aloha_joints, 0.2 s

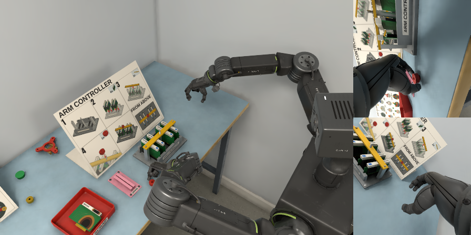R joints 121 48 -117 93 -88 53 -150, 606 -217 1002, 0 0 -100, 96 28 0, 44, tips 13 11 104, 20 68 105, 5 68 105, -8 34 55, -18 33 50. L joints 111 24 -130 112 45 -76 68, 554 148 865, 23 62 -75, -94 35 1, 18, tips 13 -18 104, 13 -59 105, 6 -38 53, -9 -35 48, -18 -35 43. Torso joints 624. Base. Camera 119 593 1818, 42 -58 -70, -81 -59 1
[1.943, 0.413, -2.267, 1.953, 0.780, -1.329, 1.184, 0.22, 0.013, -0.018, 0.104, 0.013, -0.059, 0.105, 0.006, -0.038, 0.053, -0.009, -0.035, 0.048, -0.018, -0.035, 0.043, 2.110, 0.834, -2.038, 1.621, -1.531, 0.921, -2.625, 0.55, 0.013, 0.011, 0.104, 0.020, 0.068, 0.105, 0.005, 0.068, 0.105, -0.008, 0.034, 0.055, -0.018, 0.033, 0.050, 0.624, 0.000, 0.000, 0.000]

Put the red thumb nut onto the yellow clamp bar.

[1.943, 0.413, -2.267, 1.953, 0.780, -1.329, 1.184, 0.30, 0.013, -0.014, 0.104, 0.013, -0.065, 0.105, 0.006, -0.037, 0.058, -0.009, -0.034, 0.052, -0.018, -0.033, 0.047, 2.110, 0.834, -2.038, 1.621, -1.531, 0.921, -2.625, 0.55, 0.013, 0.011, 0.104, 0.020, 0.067, 0.105, 0.005, 0.067, 0.105, -0.008, 0.034, 0.055, -0.018, 0.033, 0.050, 0.624, 0.000, 0.000, 0.000]
